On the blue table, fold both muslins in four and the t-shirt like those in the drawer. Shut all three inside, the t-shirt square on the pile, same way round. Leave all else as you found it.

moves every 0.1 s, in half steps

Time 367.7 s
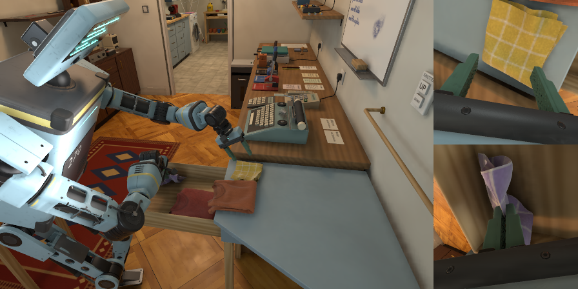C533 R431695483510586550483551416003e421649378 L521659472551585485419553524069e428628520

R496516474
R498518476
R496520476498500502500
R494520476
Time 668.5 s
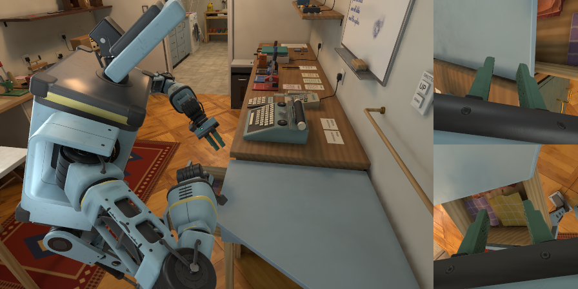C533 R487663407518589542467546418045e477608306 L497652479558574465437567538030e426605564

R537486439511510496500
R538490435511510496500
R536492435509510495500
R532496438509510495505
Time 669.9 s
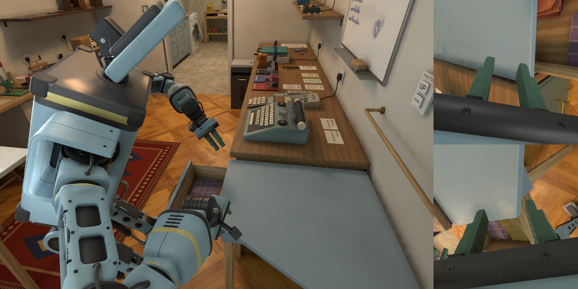C533 R499660384528582550461558428050e454596287 L497653480558573465437568538030e425605564

L474532522495504491500
L468538527494506489500
L457542528492506489500
L453542527492506489500
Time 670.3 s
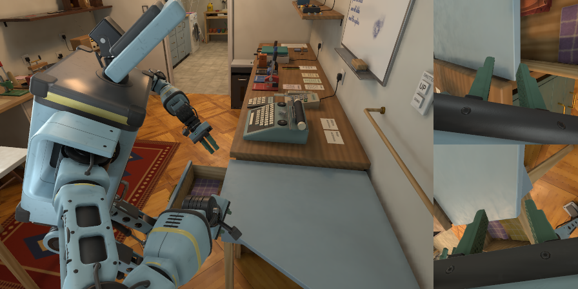C533 R499660384528582550461558428050e454596287 L490661485562567459444574537030e412603568

L450538523492506487500
L445534516492506487500
L440528509493502491500
L436524507495496493492
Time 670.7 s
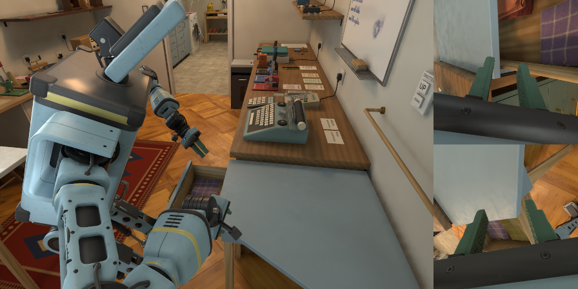C533 R499660384528582550461558428050e454596287 L478668489566559453452581534030e401600569

L431518504497494495500
L425514503499494496500
L423512503499492496500
L425512503497492495500
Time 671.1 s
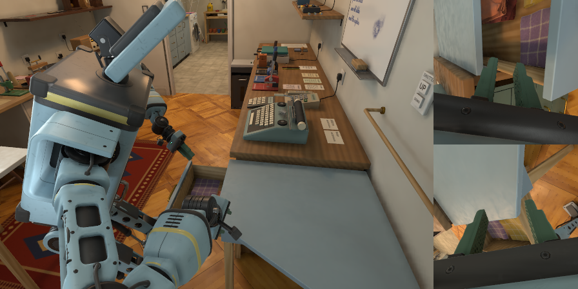C533 R499660384528582550461558428050e454596287 L461672490570556456453583530022e394595569

L431514500497494495500
L440518497499492496500
L452528495500490498500
L465538491500486500500
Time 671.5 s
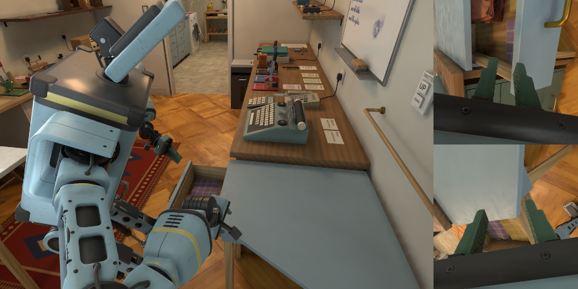C533 R499660384528582550461558428050e454596287 L448677490574553460453585526022e392597569

L474554486500484502500e497570481
L481568481501482504500
L494566483503484505500
L504558486501488504497
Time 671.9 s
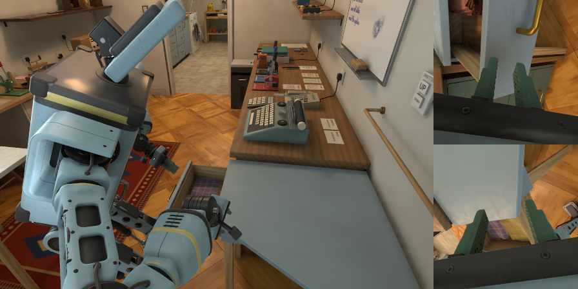C533 R499660384528582550461558428050e454596287 L444690486578555470449583520022e390614564

L511546492501494504500
L513534496501496504500
L510518500
hold
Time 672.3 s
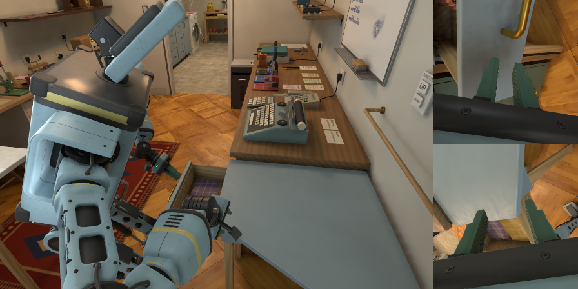C533 R499660384528582550461558428050e454596287 L446698485578557473446582519019e391621561

L500500500
hold
hold
L504500499
L510500498
